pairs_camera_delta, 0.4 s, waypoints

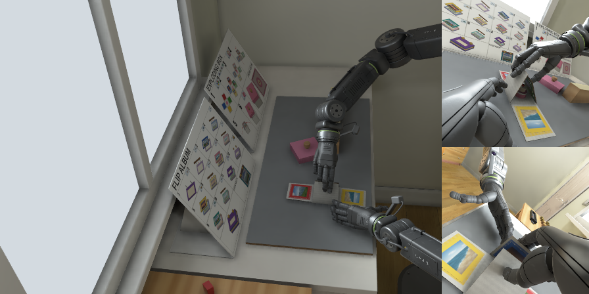R 315 101 1535, 5 89 46, -26 46 -85, 37, tips 15 30 104, 18 84 106, 3 75 107, -10 49 102, -18 33 50. L 390 162 1489, 26 -20 94, 97 7 -25, 81, tips 13 31 89, 18 -110 90, 3 -111 91, -11 -111 88, -26 -106 69. Base. Camera 1901, -10 -77 -63

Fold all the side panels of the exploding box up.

R: position x=-5 y=-36 z=-29 rotation rx=+0.0 ry=-0.1 rz=+0.0 grip=-15 thumb thumb_x=+0 thumb_y=+6 thumb_z=-2 index index_x=+0 index_y=-2 index_z=+1 middle middle_x=+0 middle_y=-8 middle_z=-1 ring ring_x=+0 ring_y=-1 ring_z=-1 little little_x=+0 little_y=+0 little_z=+0 | L: position x=-30 y=+6 z=-28 rotation rx=+3.9 ry=+0.3 rz=-1.0 thumb thumb_x=+0 thumb_y=+0 thumb_z=+0 index index_x=+0 index_y=+0 index_z=+0 middle middle_x=+0 middle_y=+0 middle_z=-1 ring ring_x=+0 ring_y=+0 ring_z=+0 little little_x=+0 little_y=+0 little_z=+0 | base forward=+0 left=+0 turn_left=+0.0
